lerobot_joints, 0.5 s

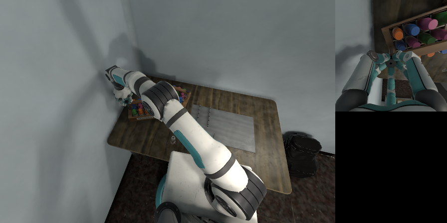R joints -54 67 50 0 63 -165, 482 587 162, 0 0 -100, -78 -63 0, 20, tips 0 -18 146, 17 -5 146, 11 14 146, -11 15 146, -18 -5 146. Torso joints 742. Base. Camera 9 204 923, 51 10 -86, 20 -98 0
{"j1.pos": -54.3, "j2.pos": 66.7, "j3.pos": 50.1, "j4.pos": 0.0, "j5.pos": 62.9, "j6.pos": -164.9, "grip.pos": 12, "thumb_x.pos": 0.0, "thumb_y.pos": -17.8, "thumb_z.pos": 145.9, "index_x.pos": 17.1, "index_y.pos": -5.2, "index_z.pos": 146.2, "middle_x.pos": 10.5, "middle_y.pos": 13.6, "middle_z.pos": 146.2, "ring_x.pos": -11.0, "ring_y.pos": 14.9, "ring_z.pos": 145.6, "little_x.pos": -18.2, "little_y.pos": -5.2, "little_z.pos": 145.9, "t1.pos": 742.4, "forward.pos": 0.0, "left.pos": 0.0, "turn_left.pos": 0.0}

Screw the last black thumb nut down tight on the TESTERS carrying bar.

{"j1.pos": -54.2, "j2.pos": 67.1, "j3.pos": 49.3, "j4.pos": 0.1, "j5.pos": 63.4, "j6.pos": -106.8, "grip.pos": 3, "thumb_x.pos": 0.0, "thumb_y.pos": -6.0, "thumb_z.pos": 139.3, "index_x.pos": -0.4, "index_y.pos": 0.2, "index_z.pos": 135.6, "middle_x.pos": -1.4, "middle_y.pos": -0.4, "middle_z.pos": 136.2, "ring_x.pos": -0.8, "ring_y.pos": 2.0, "ring_z.pos": 136.3, "little_x.pos": -1.8, "little_y.pos": -1.1, "little_z.pos": 136.3, "t1.pos": 742.3, "forward.pos": 0.0, "left.pos": -0.1, "turn_left.pos": 0.0}
